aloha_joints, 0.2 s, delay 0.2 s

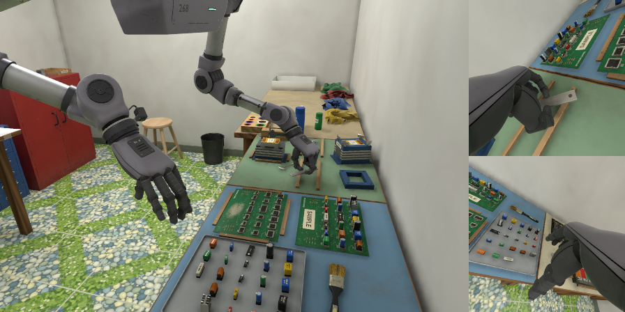R joints -66 53 136 -17 -39 66, 219 -351 1000, 0 0 -100, 100 0 0, 96, tips 15 -12 123, 26 105 124, 5 106 125, -16 106 122, -40 102 103. L joints -26 7 102 24 -37 -25, 315 266 811, 7 -4 -100, -96 28 -8, 6, tips 14 -31 108, 22 -59 109, 5 -44 63, -12 -42 56, -28 -39 51. Torso joints 618. Base. Camera 606 -717 1316, -47 79 -40, 86 50 -2
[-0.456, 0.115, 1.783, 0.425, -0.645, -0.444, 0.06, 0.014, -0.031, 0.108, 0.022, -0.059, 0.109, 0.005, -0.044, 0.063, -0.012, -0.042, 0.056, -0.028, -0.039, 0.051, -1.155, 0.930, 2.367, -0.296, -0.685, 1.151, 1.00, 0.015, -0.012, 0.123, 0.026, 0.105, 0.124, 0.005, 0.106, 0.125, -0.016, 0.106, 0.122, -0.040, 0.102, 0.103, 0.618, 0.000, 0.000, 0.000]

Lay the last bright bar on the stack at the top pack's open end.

[-0.465, 0.108, 1.783, 0.392, -0.624, -0.404, 0.00, 0.017, -0.038, 0.106, 0.022, -0.051, 0.106, 0.005, -0.044, 0.064, -0.012, -0.041, 0.056, -0.027, -0.039, 0.052, -1.154, 0.928, 2.368, -0.296, -0.685, 1.149, 1.00, 0.015, -0.012, 0.123, 0.026, 0.105, 0.124, 0.005, 0.106, 0.125, -0.016, 0.106, 0.122, -0.040, 0.102, 0.103, 0.618, 0.000, 0.000, 0.000]
